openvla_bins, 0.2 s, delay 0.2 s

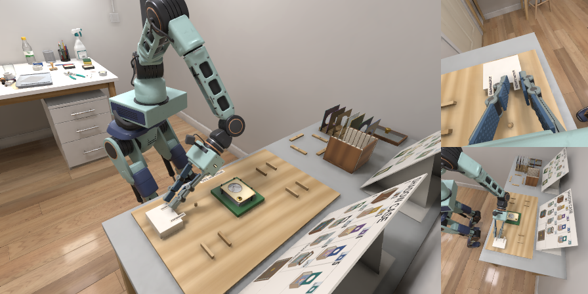R -140 152 723, -62 78 -8, -64 -44 63, 24. Base. Camera 1379, 5 -84 -54

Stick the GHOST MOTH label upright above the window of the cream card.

128 128 128 128 128 128 18 128 128 128
